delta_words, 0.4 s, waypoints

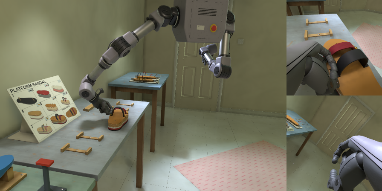R 533 213 1903, 3 91 41, 10 -41 91, 5, tips 16 32 108, 22 61 109, 5 44 74, -11 40 66, -27 38 59. L -187 476 1290, 54 82 -21, -17 -14 -98, 0, tips 16 -40 107, 21 -50 108, 5 -44 68, -12 -41 60, -27 -38 54. Base. Camera 526, 1 26 97, 100 -3 0

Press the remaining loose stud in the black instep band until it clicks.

R right 1 tipaway 0 open 1t500501500i500500500m500500499r500500499l500500499 L right 6 down 19 away 1 tipaway 0t505470479i498525478m500500497r500499497l500499498 B500500500
